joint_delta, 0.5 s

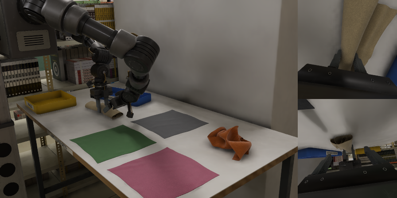R joints 55 45 -106 99 -11 12 36, 405 -111 60, 1 84 -55, -100 -4 -8, 101. L joints 72 -1 -118 87 -61 -17 93, 407 23 15, 0 0 -100, 100 8 0, 35. Torso joints 858. Base. Camera -282 -1322 514, 57 77 -29, 80 -60 -4

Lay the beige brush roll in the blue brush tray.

L511504509518487504513490
